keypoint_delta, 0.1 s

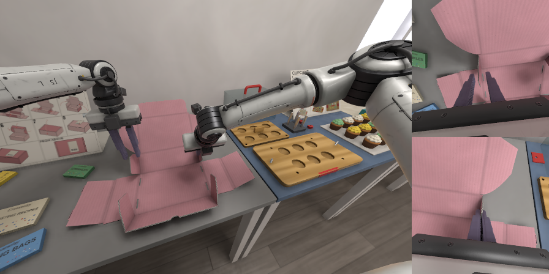R -26 379 410, -15 84 53, 96 0 27, 2. L -262 335 352, 2 100 -7, 96 0 27, 30. Base. Camera 439, 0 60 80, 100 0 0

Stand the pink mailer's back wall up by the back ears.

R505511481499483523490483521 L500532500500501500500501500 B500500500
